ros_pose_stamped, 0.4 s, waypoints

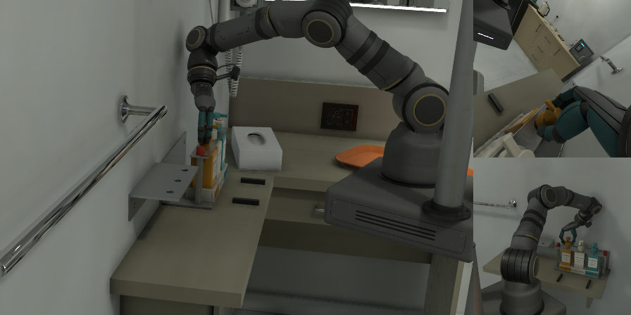R 474 181 150, 0 0 -100, -57 82 0, 26, tips 13 19 104, 18 57 105, 3 57 105. Base. Camera -360 1397 571, 50 -81 -30, -84 -54 5
pose: {position: {x: 0.4739, y: 0.1809, z: 0.1496}, orientation: {x: 0.296, y: -0.955, z: -0.001, w: 0.002}}
gripper: {position: 0.0255}
thumb: {thumb_x: 0.0128, thumb_y: 0.0188, thumb_z: 0.1045}
index: {index_x: 0.0179, index_y: 0.0573, index_z: 0.1050}
middle: {middle_x: 0.0029, middle_y: 0.0565, middle_z: 0.1052}
base: {forward: 0.0000, left: 0.0000, turn_left: 0.000}

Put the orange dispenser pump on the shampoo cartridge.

pose: {position: {x: 0.4738, y: 0.1819, z: 0.1468}, orientation: {x: 0.151, y: -0.988, z: -0.001, w: 0.000}}
gripper: {position: 0.0107}
thumb: {thumb_x: 0.0141, thumb_y: 0.0311, thumb_z: 0.1014}
index: {index_x: 0.0173, index_y: 0.0498, index_z: 0.1035}
middle: {middle_x: 0.0038, middle_y: 0.0519, middle_z: 0.1034}
base: {forward: 0.0000, left: -0.0001, turn_left: 0.000}
